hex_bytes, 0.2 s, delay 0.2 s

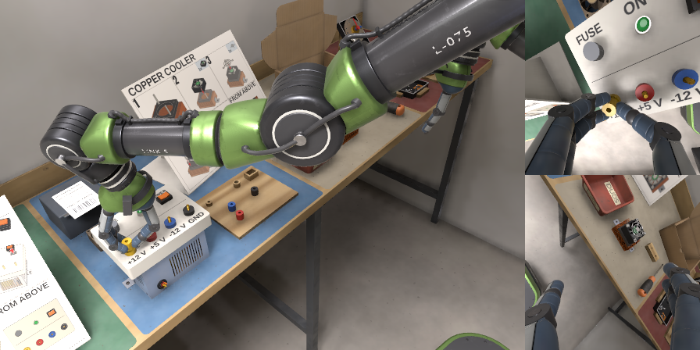R 341 531 913, -44 81 39, -21 -51 83, 126, tips 0 -75 146, 12 74 147, -12 74 147. L -283 562 522, -22 97 -5, 94 23 25, 5, tips 0 12 144, 12 -11 146, -12 -10 146. Base. Camera 703, -4 63 78, 100 7 0

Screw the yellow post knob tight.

8008008008008008000008008008008008008008008008007F87F880180287FA5FFFF800800800800800800800800800800800800
